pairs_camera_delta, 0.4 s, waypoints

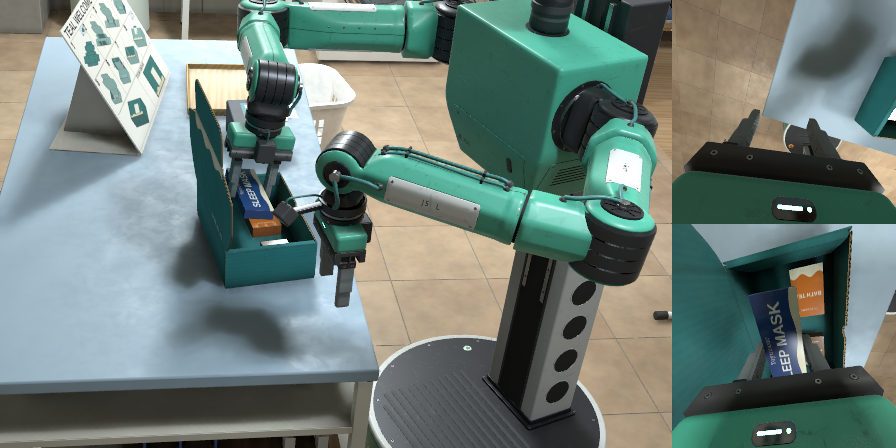R -154 -61 1713, -23 85 48, 92 4 38, 52. L -3 89 1448, -8 84 54, -29 -53 79, 70. Camera 993, 8 -84 -54

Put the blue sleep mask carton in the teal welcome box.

R: position x=+2 y=+6 z=-7 rotation rx=-0.3 ry=-0.5 rz=+0.2 grip=-9 | L: position x=+0 y=-1 z=+0 rotation rx=-0.1 ry=+0.0 rz=+0.0
